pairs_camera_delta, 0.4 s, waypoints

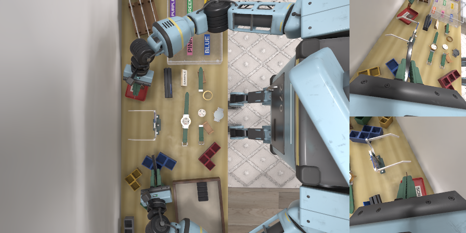R -168 -105 868, -26 60 76, -96 -22 -16, 1. L -78 232 824, -10 -69 71, 98 -18 -4, 12. Base. Camera 1810, -4 -1 -100

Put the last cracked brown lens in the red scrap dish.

R: position x=-11 y=-30 z=+50 rotation rx=+1.4 ry=-1.4 rz=+2.2 grip=-1 | L: position x=+0 y=+0 z=+0 grip=-12 | base forward=+0 left=+0 turn_left=+0.0
